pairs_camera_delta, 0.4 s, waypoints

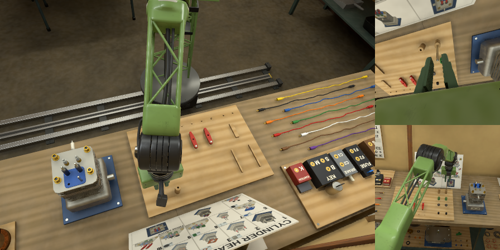R -81 184 728, -9 53 85, -94 24 -25, 20. Base. Camera 864, 9 -53 -85

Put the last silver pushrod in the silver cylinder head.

position x=-2 y=+12 z=+20 rotation rx=+0.3 ry=-0.2 rz=+0.1 | base forward=+0 left=+0 turn_left=+0.0
